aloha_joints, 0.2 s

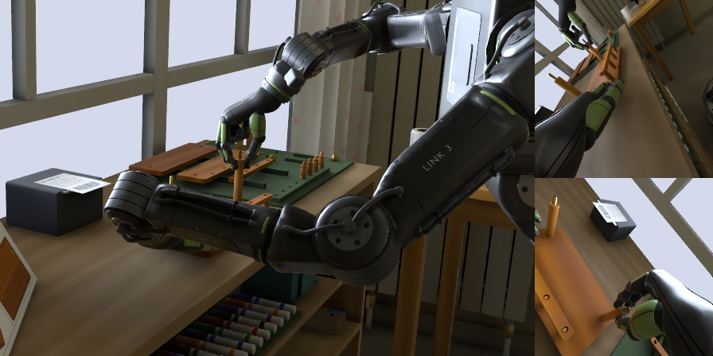R joints 69 73 -83 131 43 -67 67, 418 -264 94, 0 0 -100, 100 0 0, 5, tips 11 37 124, 25 57 125, 6 57 125, -10 43 56, -22 42 51. L joints 43 16 -37 63 84 -84 -82, 488 51 -22, -4 -22 -98, 24 95 -22, 29, tips 56 -104 74, 27 -143 97, 4 -153 102, -18 -145 97, -40 -123 85. Torso joints 384. Base. Camera 372 1247 469, 0 -97 -26, -100 -1 6
[0.747, 0.279, -0.652, 1.100, 1.465, -1.470, -1.435, 0.31, 0.056, -0.104, 0.074, 0.027, -0.143, 0.097, 0.004, -0.153, 0.102, -0.018, -0.145, 0.097, -0.040, -0.123, 0.085, 1.211, 1.268, -1.457, 2.288, 0.749, -1.171, 1.177, 0.05, 0.011, 0.037, 0.124, 0.025, 0.057, 0.125, 0.006, 0.057, 0.125, -0.010, 0.043, 0.056, -0.022, 0.042, 0.051, 0.384, 0.000, 0.000, 0.000]

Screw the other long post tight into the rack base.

[0.753, 0.277, -0.683, 1.100, 1.418, -1.466, -1.410, 0.15, 0.056, -0.104, 0.075, 0.027, -0.143, 0.097, 0.005, -0.131, 0.120, -0.017, -0.145, 0.097, -0.040, -0.124, 0.084, 1.212, 1.263, -1.456, 2.285, 0.749, -1.177, 1.181, 0.00, 0.021, 0.061, 0.114, 0.022, 0.046, 0.121, 0.006, 0.043, 0.118, -0.010, 0.042, 0.056, -0.021, 0.042, 0.051, 0.384, 0.000, 0.000, 0.000]
